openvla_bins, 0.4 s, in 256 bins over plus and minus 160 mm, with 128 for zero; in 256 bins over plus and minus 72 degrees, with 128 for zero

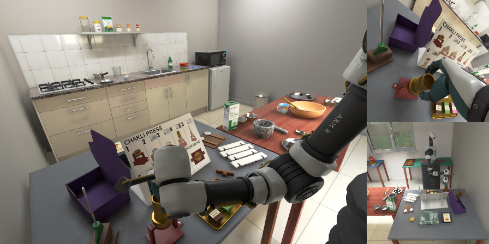R -72 233 533, 4 91 41, -42 -36 84, 54, tips 13 11 125, 24 81 126, 7 81 126, -9 41 58, -22 40 54. Base. Camera 594, -5 -91 -41

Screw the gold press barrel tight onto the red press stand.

129 128 129 125 52 94 144 128 129 128 128 128 128 128 128 127 128 128 128 128 128 131 128 128 128
